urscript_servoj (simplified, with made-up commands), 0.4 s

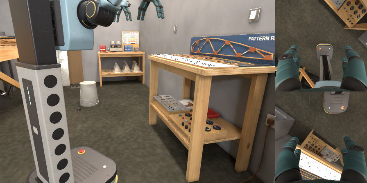R joints -8 133 32 106 -43 95 123, 385 -278 1132, 0 0 -100, 0 100 0, 112, tips 19 -66 131, 19 66 131, -19 66 131, -19 -66 131. L joints 127 -5 -130 25 -38 108 -65, 563 90 1161, 0 0 -100, 0 -100 0, 112, tips 19 66 131, 19 -66 131, -19 -66 131, -19 66 131. Torso joints 628. Base. Camera -438 -828 998, 76 59 -28, 61 -79 0
right: servoj([-0.1340, 2.3169, 0.5643, 1.8467, -0.7588, 1.6522, 2.1548])
right: rq_move(0)
right: set_thumb([0.019, -0.066, 0.131])
right: set_index([0.019, 0.066, 0.131])
right: set_middle([-0.019, 0.066, 0.131])
right: set_ring([-0.019, -0.066, 0.131])
left: servoj([2.2183, -0.0826, -2.2654, 0.4301, -0.6607, 1.8928, -1.1423])
left: rq_move(0)
left: set_thumb([0.019, 0.066, 0.131])
left: set_index([0.019, -0.066, 0.131])
left: set_middle([-0.019, -0.066, 0.131])
left: set_ring([-0.019, 0.066, 0.131])
set_torso([0.628])
set_base([0.000, 0.000, 0.0000])

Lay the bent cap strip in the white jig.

right: servoj([-0.1299, 2.3223, 0.5618, 1.8451, -0.7530, 1.6518, 2.1535])
left: servoj([2.2243, -0.0901, -2.2987, 0.4239, -0.6284, 1.8927, -1.1490])
set_torso([0.618])
